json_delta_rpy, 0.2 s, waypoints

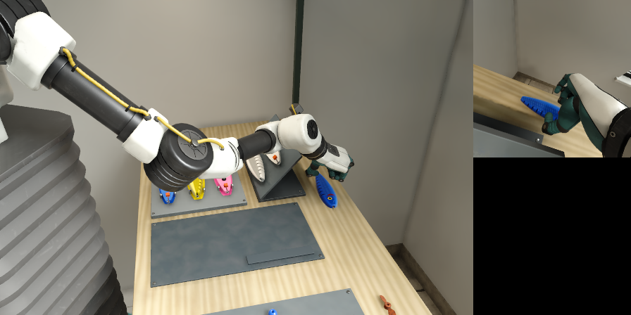R 429 -646 48, 27 14 -95, 44 -90 0, 30, tips 16 15 107, 16 78 107, 6 43 74, -10 40 66, -22 39 60. Base. Camera -443 -724 646, 79 30 -53, 33 -94 -4

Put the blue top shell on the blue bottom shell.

{"arm": {"position": {"x": 1.5, "y": 1.9, "z": -8.4}, "rotation": {"roll": 0.1, "pitch": -0.5, "yaw": -1.1}, "thumb": {"thumb_x": -0.4, "thumb_y": 0.0, "thumb_z": -0.6}, "index": {"index_x": -0.2, "index_y": 0.0, "index_z": -0.1}, "middle": {"middle_x": 0.0, "middle_y": 0.0, "middle_z": 0.1}, "ring": {"ring_x": -0.1, "ring_y": 0.0, "ring_z": 0.1}, "little": {"little_x": 0.2, "little_y": 0.1, "little_z": 0.0}}}
